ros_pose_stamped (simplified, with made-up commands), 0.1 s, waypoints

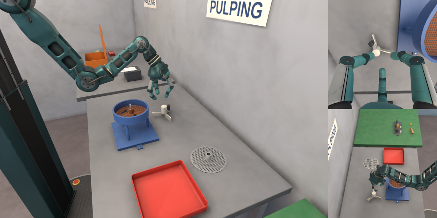R 526 94 136, 1 0 -100, -96 28 -1, 46, tips 0 -31 152, 27 16 152, -27 16 152. Camera 501 -715 548, 5 85 -52, 100 -7 -2
pose: {position: {x: 0.5261, y: 0.0936, z: 0.1361}, orientation: {x: -0.599, y: 0.801, z: -0.002, w: 0.006}}
gripper: {position: 0.0460}
thumb: {thumb_x: 0.0000, thumb_y: -0.0308, thumb_z: 0.1524}
index: {index_x: 0.0273, index_y: 0.0157, index_z: 0.1520}
middle: {middle_x: -0.0274, middle_y: 0.0158, middle_z: 0.1520}

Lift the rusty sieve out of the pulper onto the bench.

pose: {position: {x: 0.4521, y: 0.0385, z: 0.1761}, orientation: {x: -0.554, y: 0.833, z: -0.001, w: -0.001}}
gripper: {position: 0.0462}
thumb: {thumb_x: 0.0000, thumb_y: -0.0304, thumb_z: 0.1515}
index: {index_x: 0.0281, index_y: 0.0160, index_z: 0.1518}
middle: {middle_x: -0.0283, middle_y: 0.0161, middle_z: 0.1518}
